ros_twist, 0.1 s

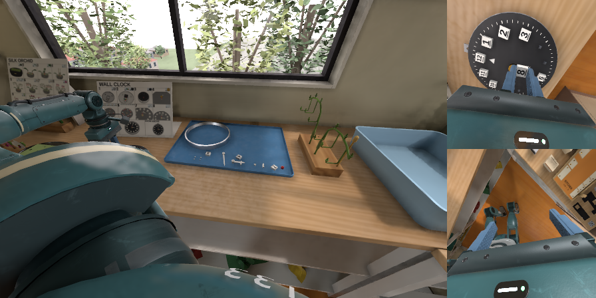R 349 -312 404, 0 0 -100, 0 -100 0, 110. L 124 709 103, 0 0 -100, -75 -66 0, 21. Base. Head 45 38. Camera 90 61 492, 56 56 -62, 71 -71 0

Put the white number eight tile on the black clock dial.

right_twist: {linear: {x: 0.000, y: 0.000, z: 0.000}, angular: {x: 0.00, y: 0.00, z: 0.00}}
right_gripper: {position: 0.110}
left_twist: {linear: {x: -0.211, y: 0.165, z: -0.039}, angular: {x: -0.04, y: -0.03, z: -0.29}}
left_gripper: {position: 0.010}
cmd_vel: {linear: {x: 0.000, y: 0.000}, angular: {z: 0.00}}
head: {pan: 0.00, tilt: 0.00}
